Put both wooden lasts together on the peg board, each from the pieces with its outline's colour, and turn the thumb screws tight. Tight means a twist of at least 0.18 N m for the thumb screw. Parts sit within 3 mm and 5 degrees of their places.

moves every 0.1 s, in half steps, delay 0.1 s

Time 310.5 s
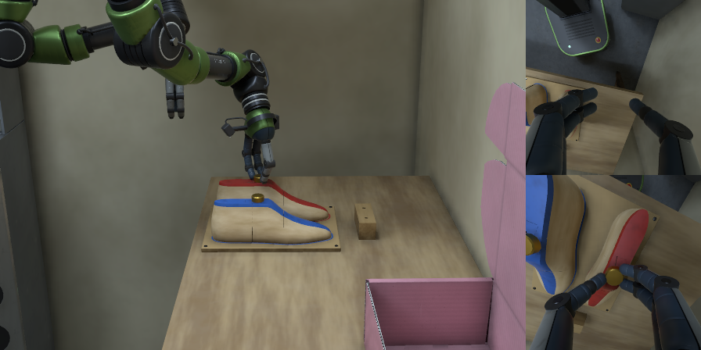C519 R498633641500600501463499593017t500482645i512517647m488515646e449548588 L449605682500600499491501600044t500531646i512470646m488470647e366557649

R497498500500590503500
R498498497500590503500
R499496498500590500500
R499496498500590500500
R497496500500590500500
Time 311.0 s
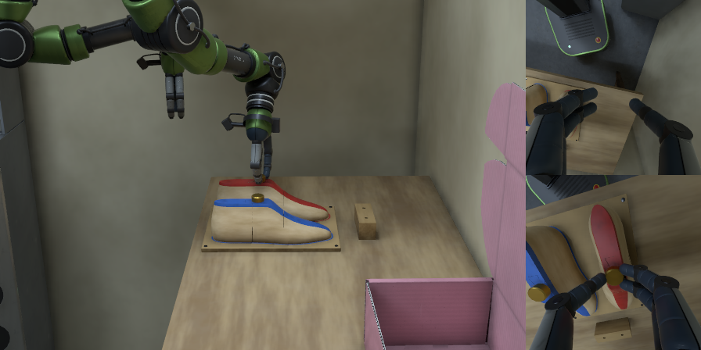C519 R498633642500600501526499597016t500483645i512517647m488515646e456542594 L449605682500600499491501600044t500531646i512470646m488470647e366557649

R499498498501590502500
R500498500501590502500
R500498500501590502500
R500496500500590500500
R500498500500590500500
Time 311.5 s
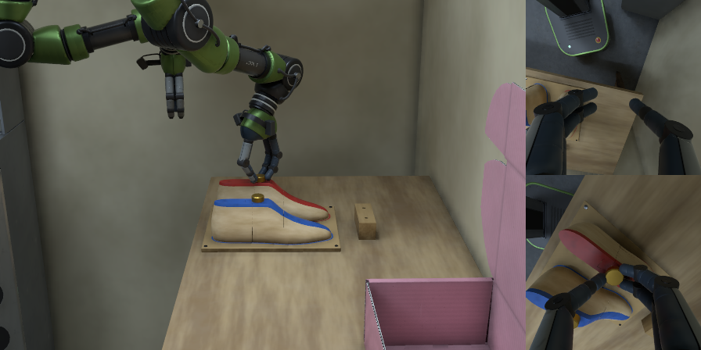C519 R497633642500600501578499562016t500482645i512517647m488515646e461540593 L449604682500600499491501600044t500531646i512470646m488470647e366557649

R500498500500590500500
R502498499502590499500
R502498499503590500500
R502498499503590500500
R500498500502590499500
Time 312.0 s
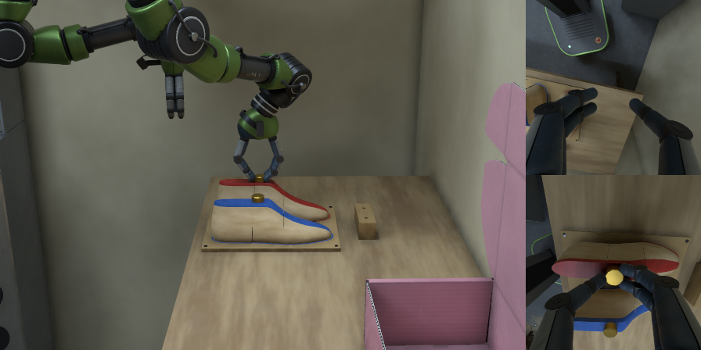C519 R498633642501600500600499503016t500483645i512517647m488515646e460545585 L449604682500600499491501600044t500531646i512470646m488470647e366557649

R500498500502590499500
R500498500502590499500
R502498499502590499500
R500498497502590499500
R500498497502590499500
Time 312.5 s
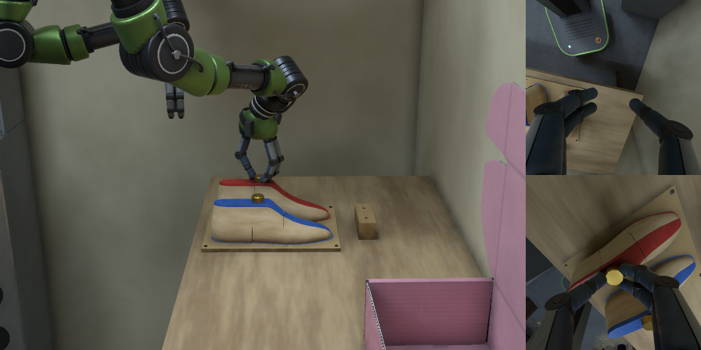C519 R498633642501600499582499443016t500483645i512517647m488515646e453551576 L449604682500600499491501600044t500531646i512470646m488470647e366557649

R500498497502590499500
R500498497502590499500
R500498497502590499500
R500498497502590499500
R500498497502590499500
